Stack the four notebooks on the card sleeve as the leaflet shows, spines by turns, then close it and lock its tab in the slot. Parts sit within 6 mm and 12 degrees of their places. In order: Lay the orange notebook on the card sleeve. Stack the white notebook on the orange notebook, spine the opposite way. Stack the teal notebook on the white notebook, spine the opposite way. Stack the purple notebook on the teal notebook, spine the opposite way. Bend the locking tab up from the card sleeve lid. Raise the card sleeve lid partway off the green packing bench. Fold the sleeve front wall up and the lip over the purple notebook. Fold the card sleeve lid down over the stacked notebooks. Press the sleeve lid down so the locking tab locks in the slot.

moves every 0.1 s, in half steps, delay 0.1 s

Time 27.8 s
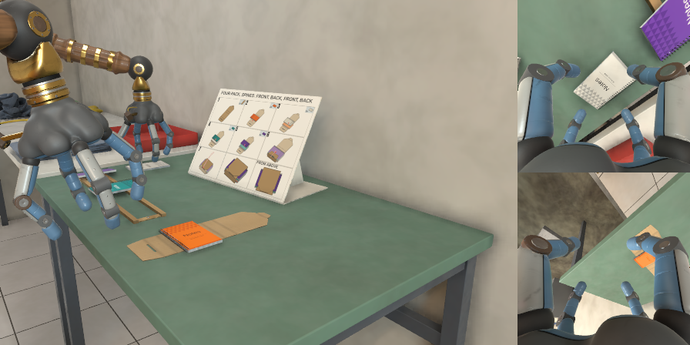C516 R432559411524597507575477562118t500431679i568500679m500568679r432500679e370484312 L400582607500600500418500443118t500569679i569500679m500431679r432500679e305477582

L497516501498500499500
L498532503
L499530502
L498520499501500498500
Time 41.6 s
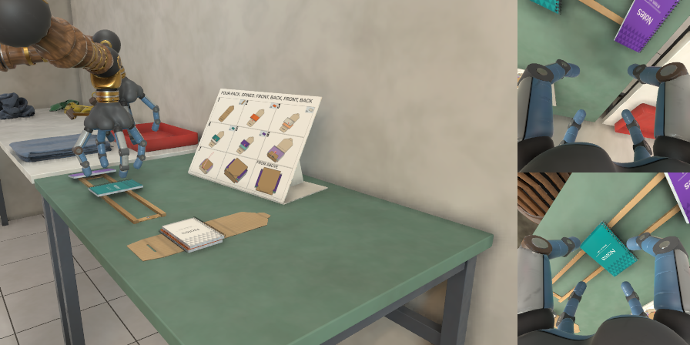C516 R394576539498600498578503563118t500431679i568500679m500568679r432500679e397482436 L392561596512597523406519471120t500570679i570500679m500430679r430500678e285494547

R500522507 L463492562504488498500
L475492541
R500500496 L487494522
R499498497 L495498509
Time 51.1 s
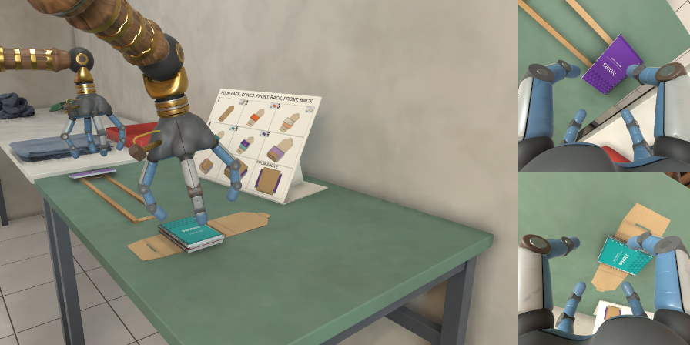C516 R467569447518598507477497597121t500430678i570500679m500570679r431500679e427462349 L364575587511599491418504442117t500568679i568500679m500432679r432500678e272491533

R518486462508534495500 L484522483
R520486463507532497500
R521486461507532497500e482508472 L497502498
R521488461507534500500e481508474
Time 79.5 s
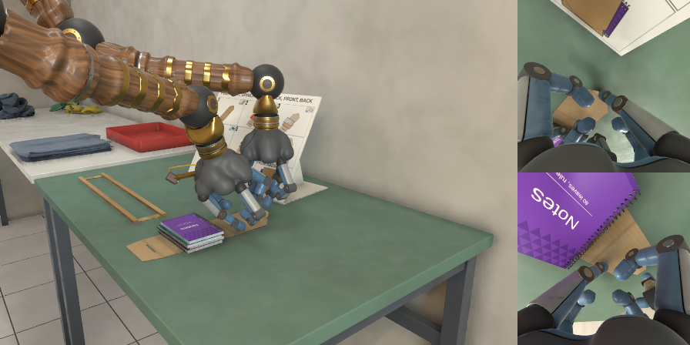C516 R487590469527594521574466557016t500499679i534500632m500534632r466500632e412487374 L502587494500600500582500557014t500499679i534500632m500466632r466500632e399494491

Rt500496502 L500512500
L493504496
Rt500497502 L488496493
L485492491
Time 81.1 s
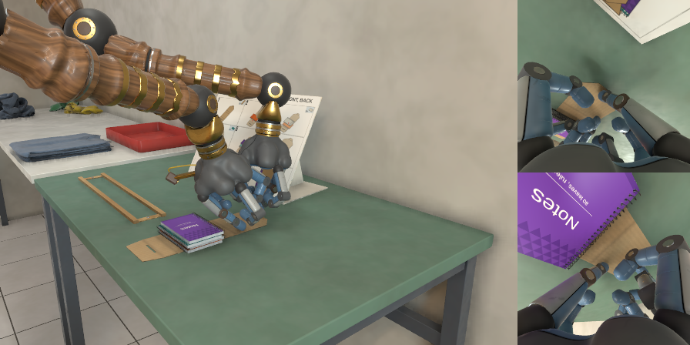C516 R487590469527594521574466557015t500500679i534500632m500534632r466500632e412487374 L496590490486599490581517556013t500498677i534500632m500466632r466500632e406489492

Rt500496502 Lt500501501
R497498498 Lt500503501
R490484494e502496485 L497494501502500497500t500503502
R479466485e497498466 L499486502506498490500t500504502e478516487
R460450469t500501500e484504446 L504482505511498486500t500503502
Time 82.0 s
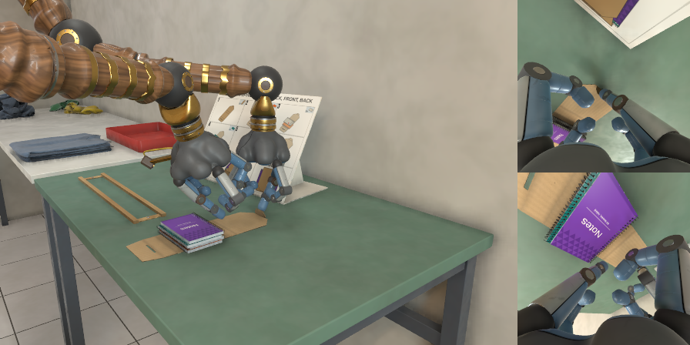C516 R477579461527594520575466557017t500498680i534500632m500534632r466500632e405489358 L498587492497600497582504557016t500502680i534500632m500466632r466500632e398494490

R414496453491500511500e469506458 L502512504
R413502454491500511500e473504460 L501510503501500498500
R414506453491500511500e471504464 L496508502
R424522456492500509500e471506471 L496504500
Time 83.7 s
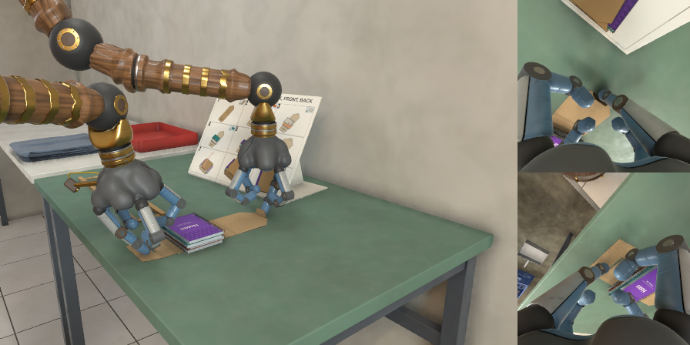C516 R441590441514598511578482560013t500502678i534500632m500534632r466500632e388494342 L500590493500600500582500557014t500499678i534500632m500466632r466500632e398494490

R500502500 L484502495
Rt500499501 L481502493500498500500
Rt500496502 L484502492t500501501
L486504492
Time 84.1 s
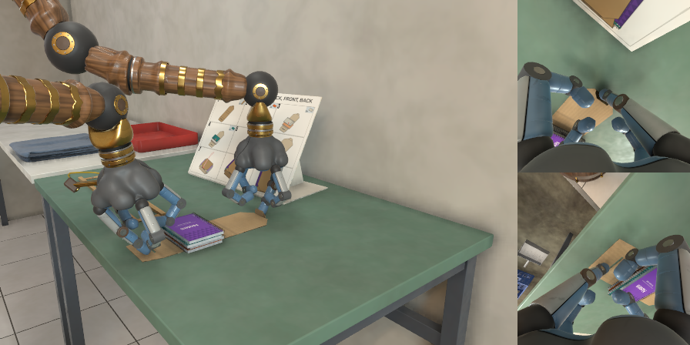C516 R441590441514598511578482560013t500502678i534500632m500534632r466500632e388494342 L498590492500600501581500558016t500501679i534500632m500466632r466500632e396496490

L488504493
Rt500495502 L487506494
L487506494t500498499
Rt500495503 Lt500497498
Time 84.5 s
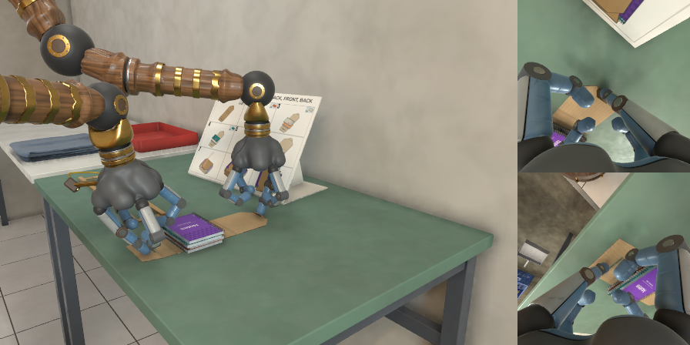C516 R441590441514598511578482560014t500501678i534500632m500534632r466500632e388494342 L496589491501600501581499558018t500504681i534500632m500466632r466500632e394497489

Rt500495503
L494502499
Rt500494503 L494498499t500497498
L494494499t500496498
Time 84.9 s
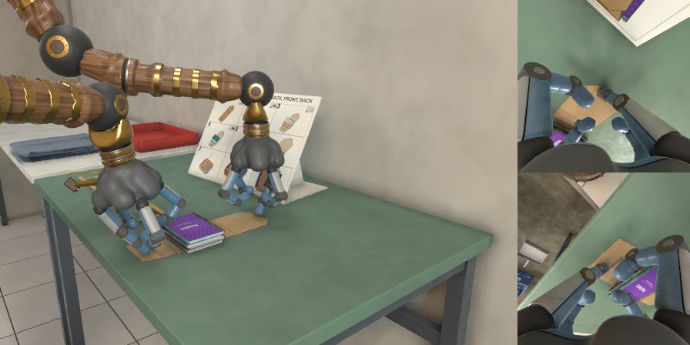C516 R441590441514598511578482560014t500501678i534500632m500534632r466500632e388494342 L496590491500600501581499558018t500503680i534500632m500466632r466500632e393497489

L495488497t500495497
Rt500494503 L495482497t500494497
L495478497t500493496
Rt500494503 L493472496t500492496
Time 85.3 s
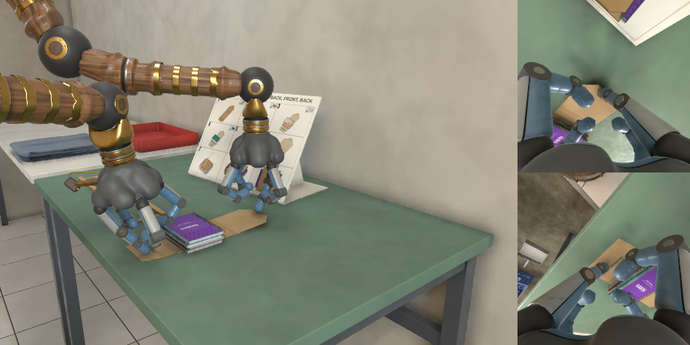C516 R441590441514598511578482560014t500501678i534500632m500534632r466500632e388494342 L496587491500600501581499558018t500503680i534500632m500466632r466500632e392498489

L490468494t500492496
Rt500494503 L487464490
L484462488t500492495
Rt500494503 L481464486t500492495
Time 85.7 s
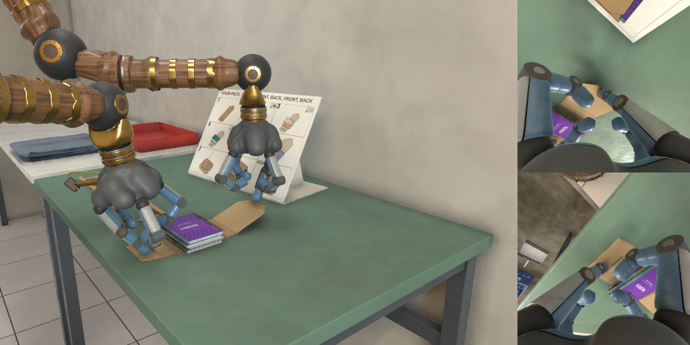C516 R441590441514598511578482560015t500500679i534500632m500534632r466500632e388494342 L494579490501600501581499559017t500502680i534500632m500466632r466500632e390499489

L479466485t500492495
L475470483
L475474480t500493496
L474478482
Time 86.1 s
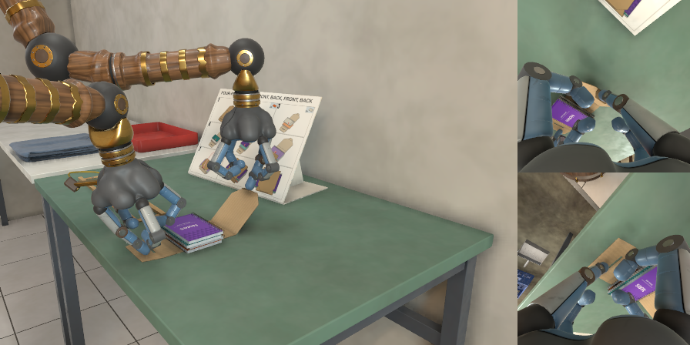C516 R441590441514598511578482560015t500500679i534500632m500534632r466500632e388494342 L491572487501600501581499558014t500499678i534500632m500466632r466500632e386501488

L475484483
L482494487t500496498
Lt500498499
hold
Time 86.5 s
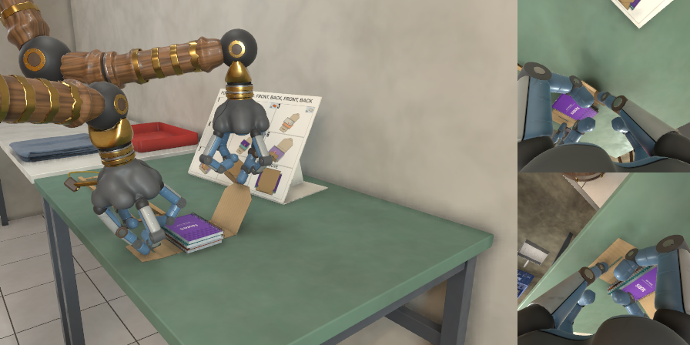C516 R441590441514598511578482560015t500500679i534500632m500534632r466500632e388494342 L487568484501600501581499558010t500496676i534500632m500466632r466500632e382503488

L494506499t500500499
L496504500t500501500
L499494502497500501500
L503484507
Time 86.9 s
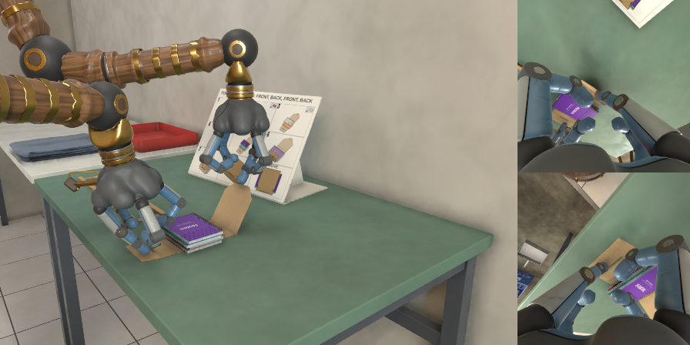C516 R441590441514598511578482560015t500500679i534500632m500534632r466500632e388494342 L487568484500600500581500558012t500497677i534500632m500466632r466500632e383503488

L505476508497500498500t500501501e509494494
L499476502493500496500t500502502
L485482491487502494500
L470492484482504491500t500501501
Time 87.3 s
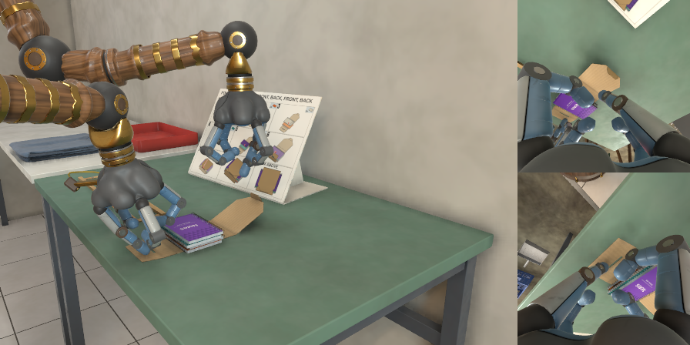C516 R441590441514598511578482560015t500500679i534500632m500534632r466500632e388494342 L488564485502600497581500558013t500499678i534500632m500466632r466500632e383503487

L459518480480504490500
R497502501 L453544481480504490500
R497496498 L453558481478504489500
R491490495t500494503 L456564480477504488500
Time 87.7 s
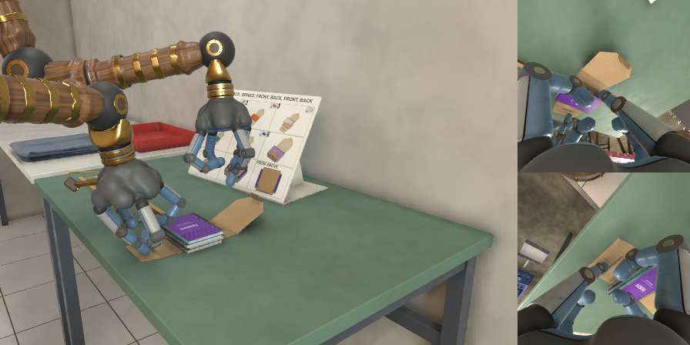C516 R441589441514598511578482560016t500499679i534500632m500534632r466500632e388494342 L479569480509598481583503555014t500500679i534500632m500466632r466500632e370508491

R486488492 L459564482478504487500
R481490489t500502499 L464562485479504488500
R478496487t500505498 L474556489486502492500
R479500485t500505498 L485548493
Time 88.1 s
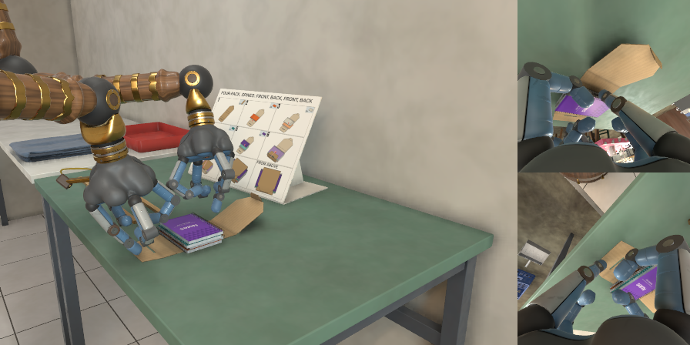C516 R438587439514598511578482560019t500496681i534500632m500534632r466500632e387494339 L471583475516593466585504552014t500500679i534500632m500466632r466500632e356513498

R482506487 L495536497
R487510490t500501499 L498522499
R491512495 L497508501
R495510497 L497504501t500499499
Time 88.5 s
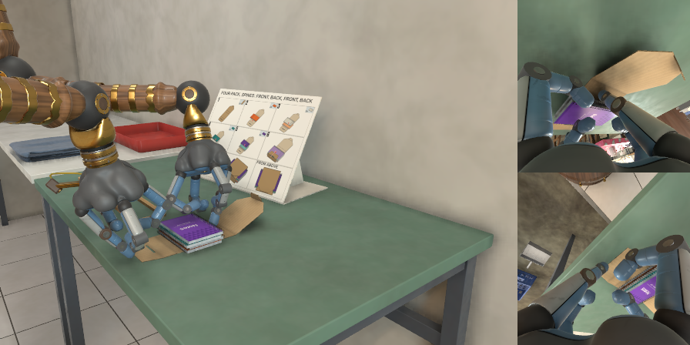C516 R435589436514598511578482560015t500500679i534500632m500534632r466500632e385493336 L471589474517592465585504552013t500499678i534500632m500466632r466500632e355513499

hold
Lt500501500
R500502500 L496502500t500503501
hold
Lt500503501
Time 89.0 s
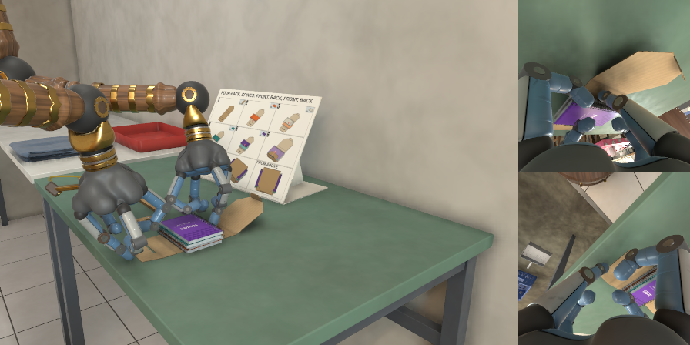C516 R435590436514598511578482560014t500501678i534500632m500534632r466500632e384494336 L471590474517592465585504553013t500498678i534500632m500466632r466500632e355513499

R505500503t500498501
R510500506500498500500 L497504501
R512500507500496500500 Lt500500501
R510500506t500498501 Lt500502502
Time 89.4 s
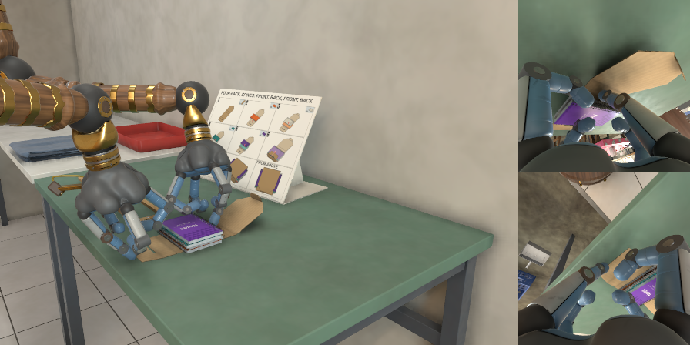C516 R436590436514598511578482561014t500501678i534500632m500534632r466500632e385494337 L471590474517592465585504552014t500499677i534500632m500466632r466500632e355513499

R506500506
R506500506t500498502 Lt500504502
R506500506
R506502506500500500500 Lt500504502
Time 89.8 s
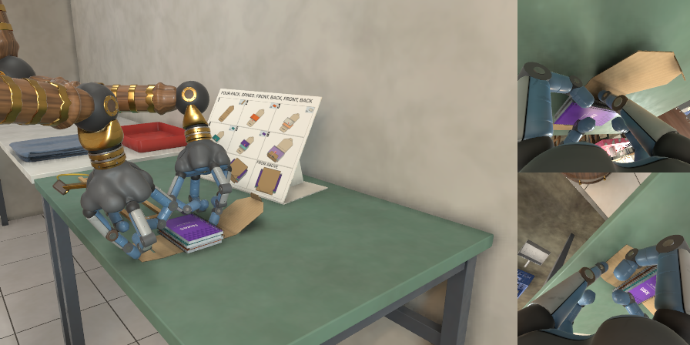C516 R438590437514598511577482561016t500499679i534500632m500534632r466500632e387493338 L471590474517592465585504552013t500498678i534500632m500466632r466500632e355513499

R504504505 Lt500504502
hold
R501502503
R501500503 Lt500504503
R501496503t500502499 Lt500505503
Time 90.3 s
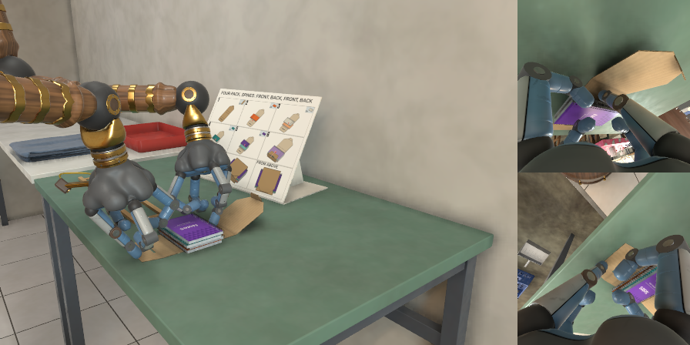C516 R438589438513599511577483561018t500497681i534500632m500534632r466500632e387493339 L471590474517592465585504552014t500499678i534500632m500466632r466500632e355513499

R501494503t500502498
R501490503 Lt500506503
R501486503t500501498 Lt500507503
R502484504t500506496
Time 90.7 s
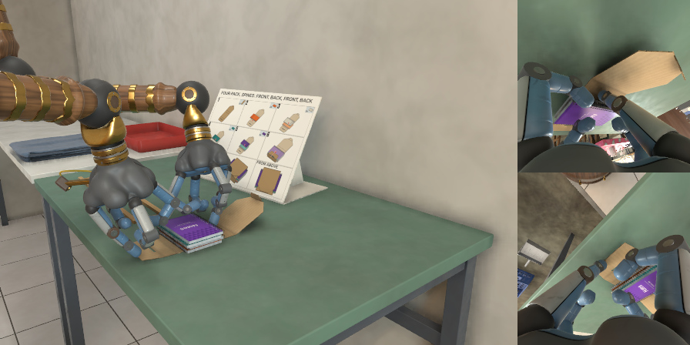C516 R439588438513599511577483561020t500495681i534500632m500534632r466500632e387493339 L471590474517592465585504552013t500498678i534500632m500466632r466500632e355513499

R504484505t500504497
R506484506t500505497 Lt500506503
R506484509t500506497
R506486509
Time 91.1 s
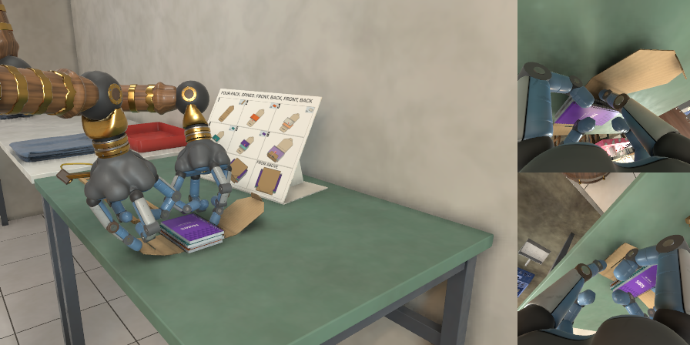C516 R439585438513599511577483561021t500494681i534500632m500534632r466500632e388493338 L471589474517592465585504552015t500500679i534500632m500466632r466500632e355513499

R508486510
R512488512t500508496
R512488514
R512492514t500508496 Lt500503502
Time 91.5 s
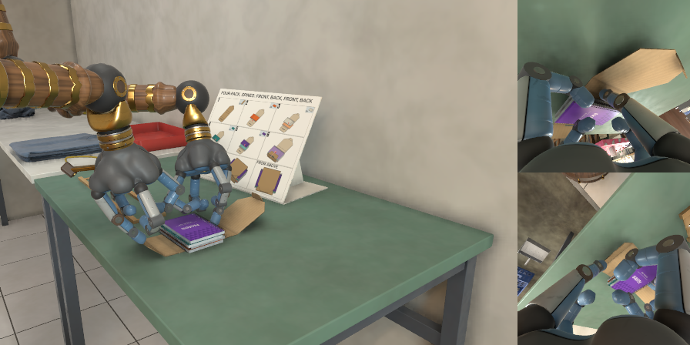C516 R441582440513599511577483561018t500497680i534500632m500534632r466500632e390492339 L471589475518592465585504553016t500501679i534500632m500466632r466500632e355513499

R510494511t500509496
R500494500508502495500t500508496
R489492487517506491500t500504498
R485498475525508489500t500503498
